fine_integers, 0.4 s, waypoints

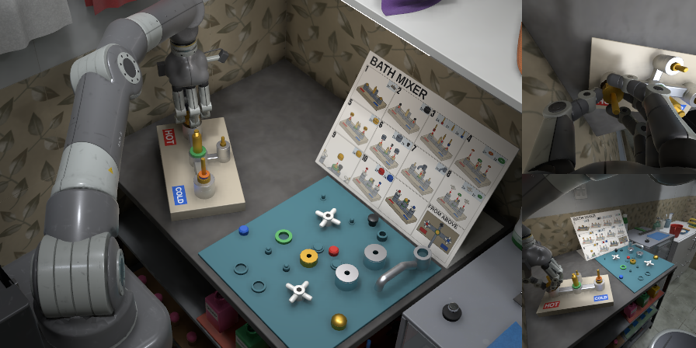R 621 494 97, -2 -5 -100, -41 -91 5, 31, tips 0 -22 175, 30 5 172, 0 32 180, -30 6 172. Base. Camera -219 -719 1343, 47 53 -71, 75 -66 0
62100,49361,9673,30200,-6503,-146,3087,0,-2169,17459,3034,495,17185,0,3248,17985,-3034,559,17244,0,0,0

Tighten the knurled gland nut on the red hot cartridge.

62064,49307,9739,30162,-6580,-188,1589,0,229,16460,3034,535,17262,0,-285,16739,-3034,525,17227,-6,1,0
